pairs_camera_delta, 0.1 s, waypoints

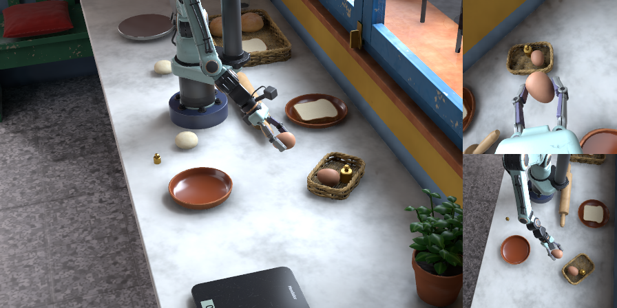R 127 -35 1885, 69 69 21, -31 54 -79, 45. Camera 1137, -4 -83 -55

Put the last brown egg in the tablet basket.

position x=+107 y=-6 z=+17 rotation rx=-0.1 ry=+0.1 rz=-0.1 grip=-5
